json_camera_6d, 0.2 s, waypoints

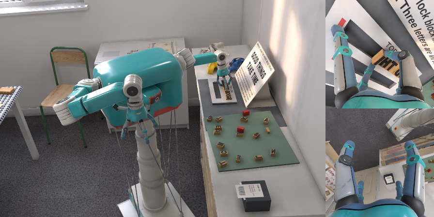R -93 91 1348, 8 81 59, 89 -32 33, 126, tips 0 -73 123, 72 0 123, 0 72 123, -72 0 123. L 433 -171 2329, 25 83 50, 97 -20 -16, 35, tips 0 23 123, 89 0 114, 0 -25 124, -90 0 114. Base. Camera 1288, -8 -81 -58
{"right": {"position": [-0.093, 0.091, 1.348], "rotation": [-0.457, -0.494, 0.740, 0.887, -0.323, 0.332], "gripper": 0.126, "thumb": [0.000, -0.073, 0.123], "index": [0.072, 0.000, 0.123], "middle": [0.000, 0.072, 0.123], "ring": [-0.072, 0.000, 0.123]}, "left": {"position": [0.433, -0.171, 2.329], "rotation": [0.030, -0.521, 0.853, 0.967, -0.200, -0.157], "gripper": 0.035, "thumb": [0.000, 0.023, 0.123], "index": [0.089, 0.000, 0.114], "middle": [0.000, -0.025, 0.124], "ring": [-0.090, 0.000, 0.114]}, "base": [0.000, 0.000, 0.000]}

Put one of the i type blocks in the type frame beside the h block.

{"right": {"position": [-0.093, 0.091, 1.348], "rotation": [-0.457, -0.494, 0.740, 0.887, -0.323, 0.332], "gripper": 0.126, "thumb": [0.000, -0.073, 0.123], "index": [0.072, 0.000, 0.123], "middle": [0.000, 0.072, 0.123], "ring": [-0.072, 0.000, 0.123]}, "left": {"position": [0.432, -0.169, 2.331], "rotation": [0.028, -0.521, 0.853, 0.978, -0.160, -0.130], "gripper": 0.020, "thumb": [0.000, 0.020, 0.122], "index": [0.093, 0.000, 0.111], "middle": [0.000, -0.021, 0.123], "ring": [-0.093, 0.000, 0.111]}, "base": [0.000, 0.000, 0.000]}
